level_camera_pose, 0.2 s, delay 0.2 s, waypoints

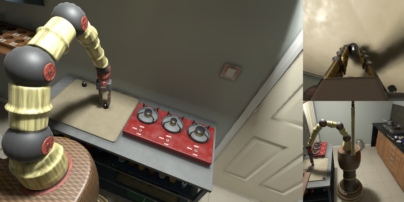R -201 855 861, 0 100 0, -100 0 -8, 32. Base. Camera 912, 10 68 73, 99 -14 0
R450714465500600500400500492032 B500500500

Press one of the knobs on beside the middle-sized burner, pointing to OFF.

R450719465501600501400501493000 B500499500
